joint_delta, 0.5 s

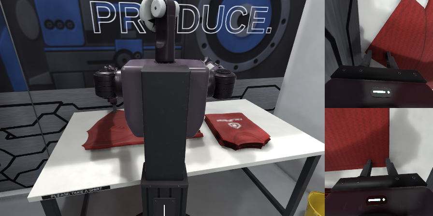R joints 94 4 -136 45 -56 33 -142, 641 -147 814, 0 0 -100, 98 21 0, 40. L joints 86 17 -137 21 -63 42 29, 652 377 816, 0 0 -100, -98 -21 0, 41. Torso joints 699. Base. Camera -608 11 1400, 91 0 -41, 0 -100 1

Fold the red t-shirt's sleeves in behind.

R493496497491504503499500 L490488468481519533516495
